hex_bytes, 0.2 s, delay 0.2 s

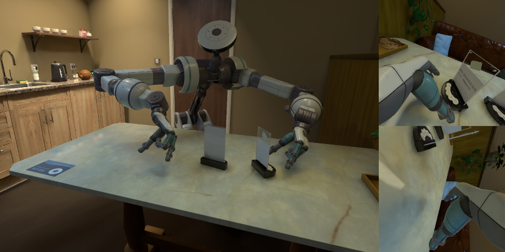R -137 360 858, -44 67 -60, 81 1 -59, 85, tips 21 -13 152, 22 129 153, 9 54 93. L 361 391 878, -74 66 -14, -18 1 98, 84, tips 21 13 152, 21 -129 153, 9 -55 87. Camera 447, 0 28 96, 100 0 0

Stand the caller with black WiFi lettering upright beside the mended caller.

8028067FE8008008004A780080080080080080080080080088180063C800800800495800800800800800800800800800
